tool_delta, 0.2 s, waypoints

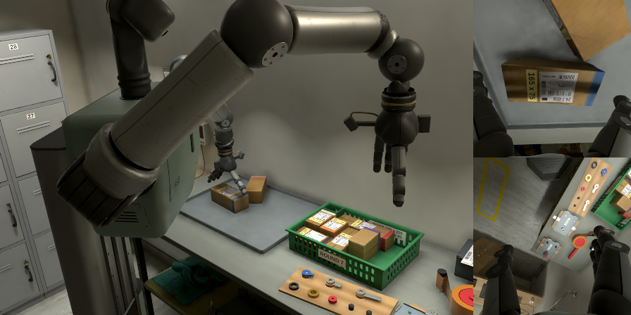R 280 392 804, 0 100 0, 18 0 98, 126, tips 0 -75 145, 23 74 147, 0 74 147, -23 74 147. L -89 793 1651, 1 100 -1, 62 -1 -78, 126, tips 0 102 125, 23 -103 129, 0 -102 129, -23 -101 129. Base. Camera 869, -3 37 93, 100 7 0

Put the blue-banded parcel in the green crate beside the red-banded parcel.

R500501500 L499500520501501501500t500499501i500501500m500501500r500501500 B500500500
